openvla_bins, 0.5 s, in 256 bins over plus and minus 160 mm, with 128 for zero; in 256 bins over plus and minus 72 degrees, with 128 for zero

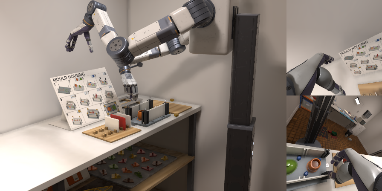R -59 13 2083, 3 97 24, 39 21 -90, 23, tips 15 28 124, 24 66 125, 6 66 125, -10 40 66, -22 39 59. L -307 -227 1857, 0 97 25, 91 10 -39, 96, tips 15 12 123, 21 -106 124, 4 -106 125, -13 -107 122, -28 -104 102. Base. Camera 666, 0 -97 -25

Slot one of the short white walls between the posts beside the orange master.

107 141 77 130 192 146 61 128 128 128 128 128 128 128 128 128 128 128 128 128 128 128 128 128 128 128 128 128 255 128 128 128 128 128 128 128 128 128 128 128 128 128 128 128 128 128 128
